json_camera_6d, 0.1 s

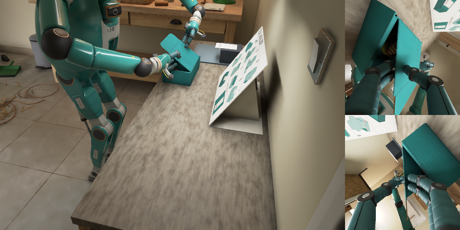R 14 -243 1167, 53 -29 80, -58 56 59, 22, tips 0 -20 146, 12 19 146, -12 19 147. L 65 -340 1319, -31 88 -35, 39 -22 -90, 1, tips 0 8 142, 12 -10 147, -12 -9 145. Base. Camera 1383, 2 -82 -57
{"right": {"position": [0.014, -0.243, 1.167], "rotation": [0.616, 0.776, -0.135, -0.580, 0.562, 0.590], "gripper": 0.022, "thumb": [0.000, -0.020, 0.146], "index": [0.012, 0.019, 0.146], "middle": [-0.012, 0.019, 0.147]}, "left": {"position": [0.065, -0.340, 1.319], "rotation": [0.867, 0.417, 0.271, 0.385, -0.220, -0.896], "gripper": 0.001, "thumb": [0.000, 0.008, 0.142], "index": [0.012, -0.010, 0.147], "middle": [-0.012, -0.009, 0.145]}, "base": [0.000, 0.000, 0.000]}

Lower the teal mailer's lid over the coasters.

{"right": {"position": [0.009, -0.234, 1.150], "rotation": [0.613, 0.779, -0.134, -0.583, 0.560, 0.588], "gripper": 0.022, "thumb": [0.000, -0.022, 0.146], "index": [0.012, 0.021, 0.146], "middle": [-0.012, 0.017, 0.146]}, "left": {"position": [0.064, -0.339, 1.320], "rotation": [0.869, 0.419, 0.263, 0.377, -0.218, -0.900], "gripper": 0.000, "thumb": [0.000, -0.006, 0.135], "index": [0.012, 0.015, 0.132], "middle": [-0.012, 0.001, 0.140]}, "base": [0.000, 0.000, 0.000]}
